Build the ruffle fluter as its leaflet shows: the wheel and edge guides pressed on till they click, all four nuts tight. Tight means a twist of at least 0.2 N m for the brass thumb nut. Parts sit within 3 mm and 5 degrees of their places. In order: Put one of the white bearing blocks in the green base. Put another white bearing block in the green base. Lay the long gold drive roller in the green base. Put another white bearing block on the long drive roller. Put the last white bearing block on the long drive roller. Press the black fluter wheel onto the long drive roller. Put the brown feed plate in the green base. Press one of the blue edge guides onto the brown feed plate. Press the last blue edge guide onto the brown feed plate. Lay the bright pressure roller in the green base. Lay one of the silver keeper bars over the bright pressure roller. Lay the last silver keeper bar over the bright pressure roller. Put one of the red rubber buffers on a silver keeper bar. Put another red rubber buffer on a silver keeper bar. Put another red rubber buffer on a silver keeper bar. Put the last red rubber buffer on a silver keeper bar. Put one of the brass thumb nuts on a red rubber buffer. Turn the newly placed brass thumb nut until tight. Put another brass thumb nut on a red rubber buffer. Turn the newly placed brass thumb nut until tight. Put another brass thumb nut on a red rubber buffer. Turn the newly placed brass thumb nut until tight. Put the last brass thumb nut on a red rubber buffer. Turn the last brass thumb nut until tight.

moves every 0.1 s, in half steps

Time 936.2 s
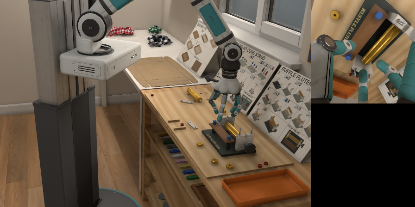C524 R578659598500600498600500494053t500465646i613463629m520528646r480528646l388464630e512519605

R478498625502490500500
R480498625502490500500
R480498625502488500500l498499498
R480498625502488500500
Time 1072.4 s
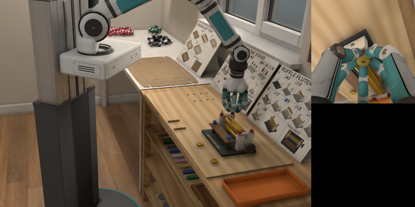C524 R592668621500600500530500405020t500483646i517495647m511515647r489515647l483495647e521531616

R500498498500602500500
R498498498500602498500
R498498496500604498500
R498498496500604498500
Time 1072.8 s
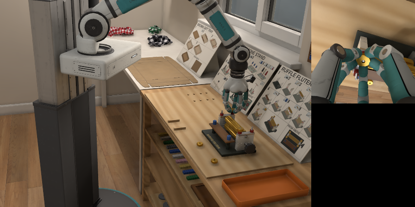C524 R592668621500600500454500411020t500483646i517495647m511515647r489515647l483495647e521531616

R498498496502602500500
R498498496502602500500
R498498498500594500500
R498498498500556500500
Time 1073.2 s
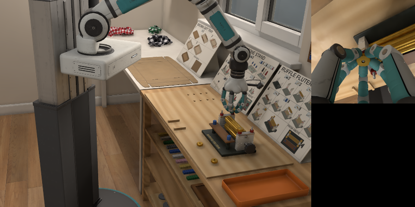C524 R592668620500600500406500466020t500483646i517495647m511515647r489515647l483495647e521531616

R498498498500518500500
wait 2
Rt500508496i487507493m492488493r508488493l513507492
Rt500502499i496502498m498496498r502496498l504502498
Rt500499500i501500500m500501500r499500500l499500500
